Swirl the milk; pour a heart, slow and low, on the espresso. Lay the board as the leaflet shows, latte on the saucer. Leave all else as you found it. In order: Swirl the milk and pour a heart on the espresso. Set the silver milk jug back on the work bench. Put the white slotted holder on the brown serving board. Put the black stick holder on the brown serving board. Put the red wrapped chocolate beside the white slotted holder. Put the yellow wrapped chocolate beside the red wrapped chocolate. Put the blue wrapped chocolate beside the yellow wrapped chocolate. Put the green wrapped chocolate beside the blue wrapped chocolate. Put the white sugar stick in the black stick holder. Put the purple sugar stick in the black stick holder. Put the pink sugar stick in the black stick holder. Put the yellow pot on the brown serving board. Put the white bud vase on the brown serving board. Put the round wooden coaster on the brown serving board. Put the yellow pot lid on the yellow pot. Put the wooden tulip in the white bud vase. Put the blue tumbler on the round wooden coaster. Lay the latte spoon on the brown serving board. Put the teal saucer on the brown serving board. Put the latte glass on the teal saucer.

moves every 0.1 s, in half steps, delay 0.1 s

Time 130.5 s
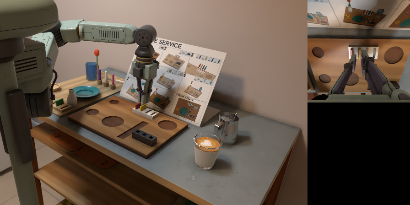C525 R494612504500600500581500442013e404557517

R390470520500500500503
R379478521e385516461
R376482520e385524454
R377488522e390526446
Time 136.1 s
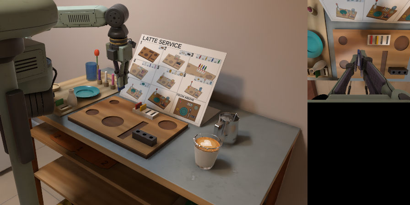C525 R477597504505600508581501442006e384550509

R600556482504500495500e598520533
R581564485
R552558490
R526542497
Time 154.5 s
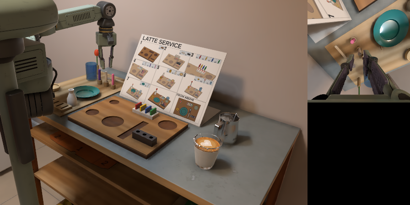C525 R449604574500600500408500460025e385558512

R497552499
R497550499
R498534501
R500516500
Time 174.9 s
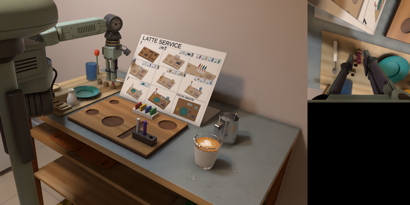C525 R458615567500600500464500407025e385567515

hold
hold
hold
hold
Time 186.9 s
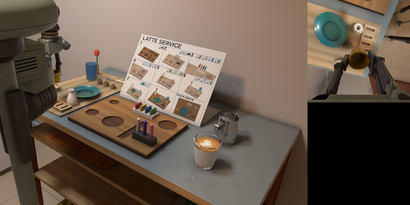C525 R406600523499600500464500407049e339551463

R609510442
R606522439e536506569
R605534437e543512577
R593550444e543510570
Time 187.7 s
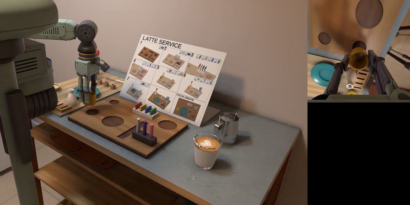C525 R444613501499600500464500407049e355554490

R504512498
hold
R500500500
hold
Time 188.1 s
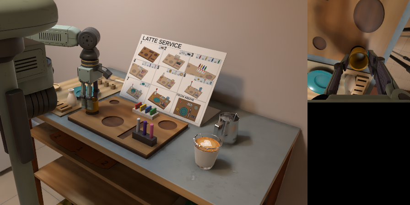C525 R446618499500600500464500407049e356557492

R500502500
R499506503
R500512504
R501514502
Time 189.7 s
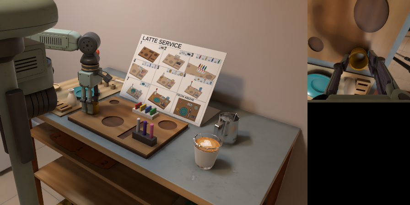C525 R446622500500600500464500407052e356559493

hold
hold
R500494500
R500486500
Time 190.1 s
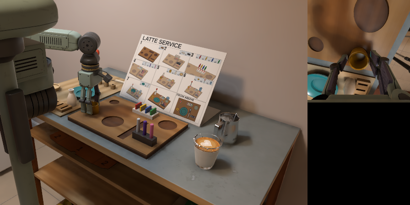C525 R446622500500600500464500407062e356559493

R500470500
R500452500
R498440508500494500500
R493434524500482500500
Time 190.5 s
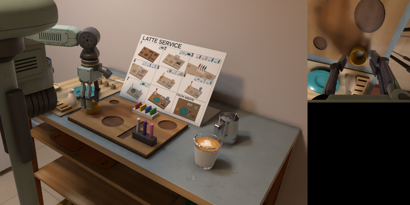C525 R446616500500600500464500407062e356556492

R479438541500464500494
R461448554500446500500
R446466555500438500500
R436482549500434500500
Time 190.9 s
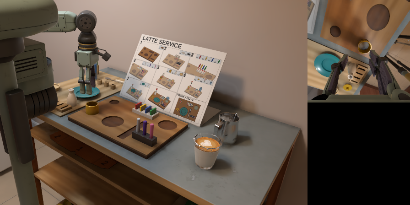C525 R442603507500600500487500401056e354550487

R431496540501438502500e464518463
R431508532501446502500e464532467
R440516524500460500500
R456516515501476502500
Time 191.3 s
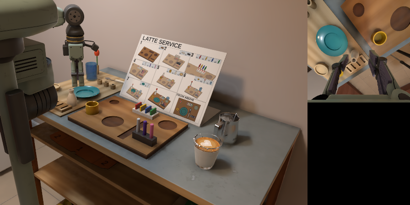C525 R428602516500600500531500405056e347553478

R478510505
R491506500
R498502501500500500500
hold
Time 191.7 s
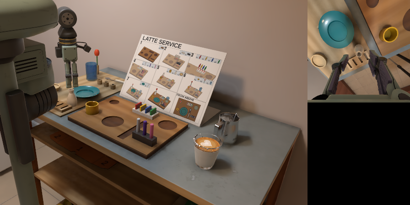C525 R422604518500600500541500409056e343554474

hold
R500510500
R499520498
R499538498
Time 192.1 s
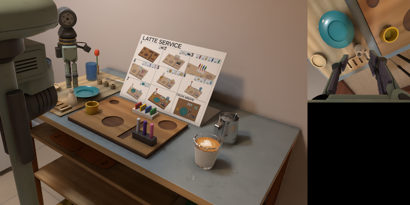C525 R422605518500600500541500409056e343555474

R501550497
R502558499
R500558500
R500546500
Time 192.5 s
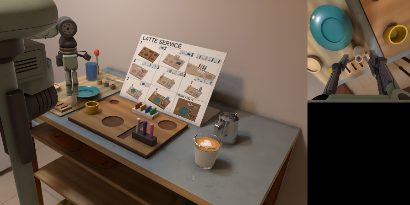C525 R422614518500600500541500409056e342559475

R500532500
hold
hold
R500500500
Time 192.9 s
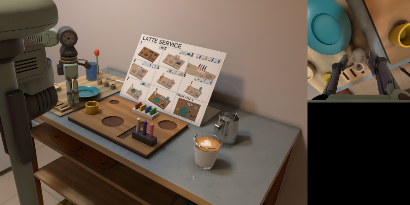C525 R422621518500600500541500409056e342562476

hold
R500500500500500500480
hold
hold
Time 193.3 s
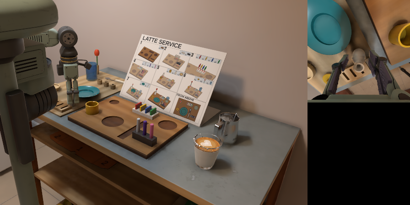C525 R422621518500600500541500409054e342562476

hold
hold
hold
R500498500
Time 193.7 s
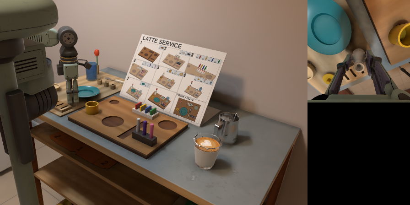C525 R422621518500600500541500409039e342562476

R500484500
R503466501
R525454504
R553454509
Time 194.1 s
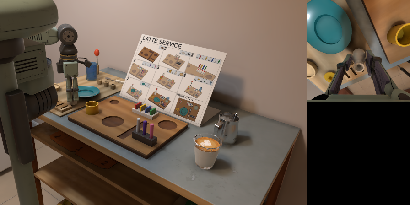C525 R422618518500600500541500409039e342560476

R584468515
R603486516
R615500519
R615508519e588506589
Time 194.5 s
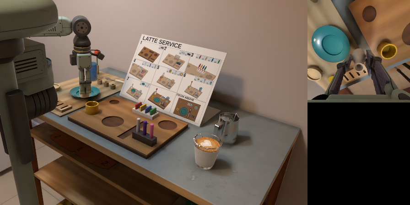C525 R437611521499600500541500409039e353554488

R604516518e582530583
R588520515e572528563
R568520511
R541514507
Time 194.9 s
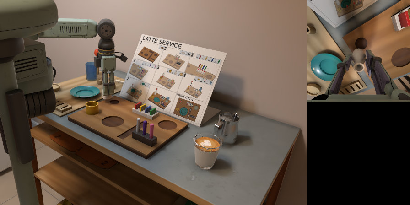C525 R459614524499600499541500409039e371557505

R518506504
hold
hold
hold
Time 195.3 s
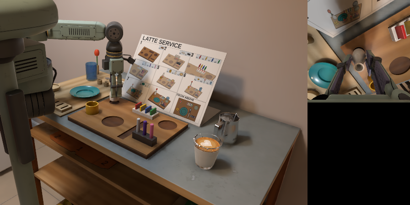C525 R465616525500600500541500409039e376557508

R500506500
R500512500
R502514499
R500512500
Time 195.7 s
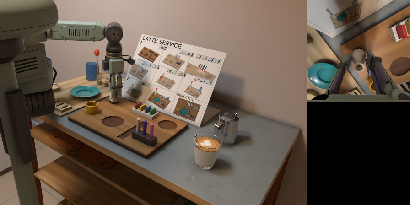C525 R464617525500600500541500409039e376558508

R500512500
R500512500
R500508500
R500504500
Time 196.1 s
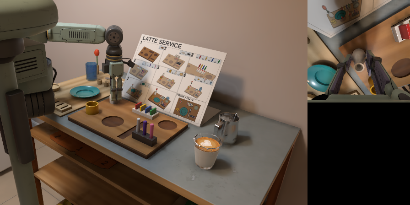C525 R465620525500600500541500409039e376559508

hold
hold
R500502500500500500513
hold
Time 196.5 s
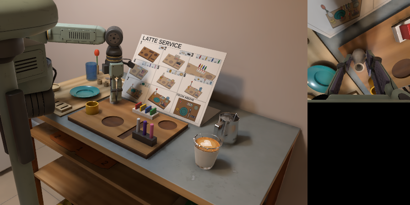C525 R465620525500600500541500409039e376559508

R500500500
hold
hold
hold
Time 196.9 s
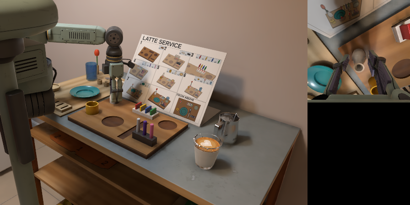C525 R465621525500600500541500409052e376559508

R500486500
R500462500
R500434500
R500412500
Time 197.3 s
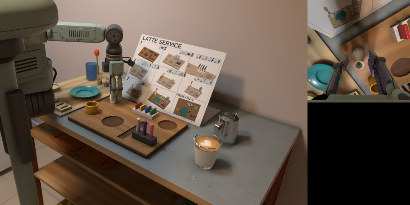C525 R465617525500600500541500409052e376558508

R482412508
R445436521
R409468534498500501532
R385492545
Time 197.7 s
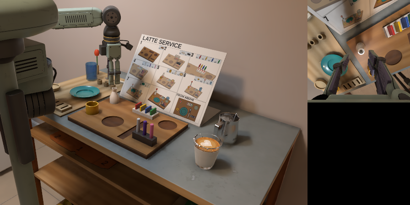C525 R460601527500600500541500409052e373551504

R377508550
R376516548
R372522550
R376526548
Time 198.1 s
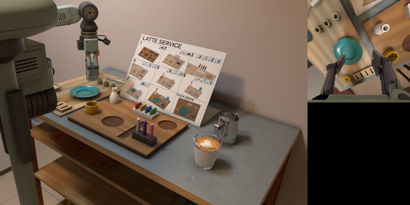C525 R435601537500600500541499409076e357557494

R378532549
R378538547e460508452
R385542545e465502453
R389548543503500501500e471514464
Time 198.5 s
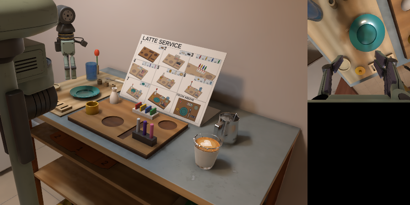C525 R409607546500600499541499409084e347562484

R410548536
R440538524
R473522513
R491510505
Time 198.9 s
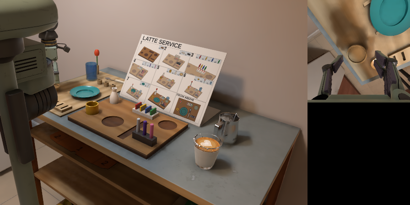C525 R391616554501600500541500409084e342566478

hold
hold
R502512499
R500524500
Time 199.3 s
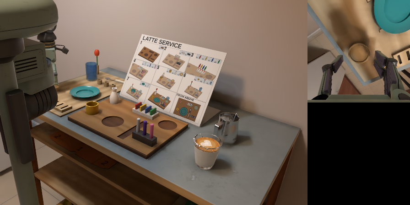C525 R389618554500600500541500409084e342567478

R499532498
R500530500
R502520499
hold
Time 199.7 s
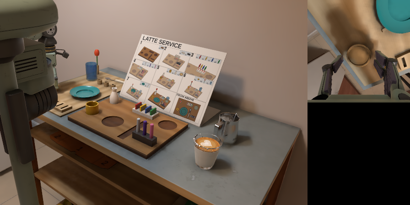C525 R389623554500600500541500409084e341570478

hold
hold
R500498500500500500482
hold
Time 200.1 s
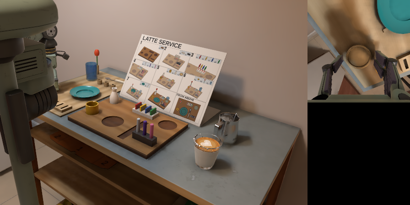C525 R390624554500600500541500409084e341570478

R500500500
hold
hold
hold
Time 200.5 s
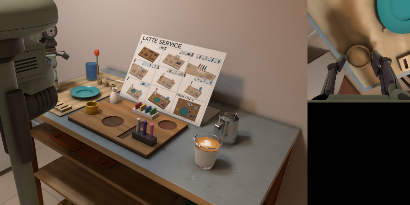C525 R389624554500600500541500409069e341570478

R500490500
R500474500
R511454494
R530438484
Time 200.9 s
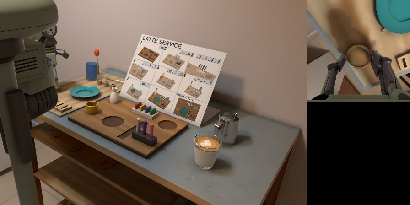C525 R390622554500600500541500409069e341569478

R560434467
R584444454
R602458444
R610466439
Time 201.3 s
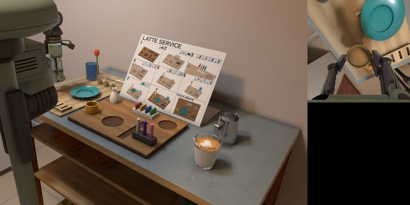C525 R400610548500600501541501409069e343562479

R609474437
R610480439
R610484439
R614488437
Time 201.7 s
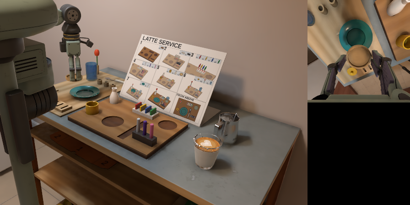C525 R423603535499600501541501409069e350555484

R612490438
R614494437e566496562
R616496436e573504567
R612500438e582498562
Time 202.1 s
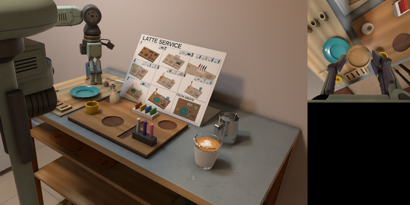C525 R446601522499600501541501409069e361550494

R612502438e592506563
R614504437e601504559
R614510437e611504553
R612512438e617514550
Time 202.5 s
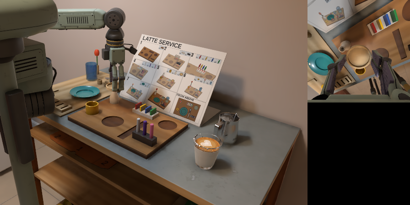C525 R470602509499600500540501409069e380550507

R612516438e621514541
R610520439e621500525
R609526440e622504517
R609534440e626530517
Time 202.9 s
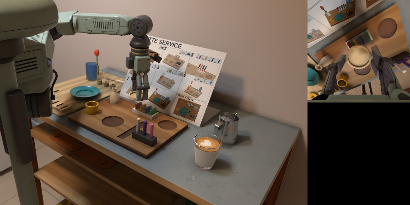C525 R493605496499600500541500409069e405551515

R600546445e615536510
R589556451e601532501
R567554465
R539548480
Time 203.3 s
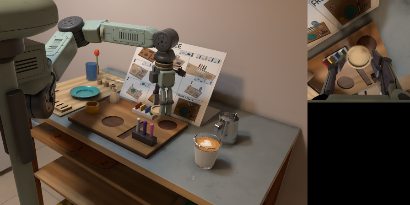C525 R514614484499600500541500409069e430557517

R517530493
R506514499
hold
hold
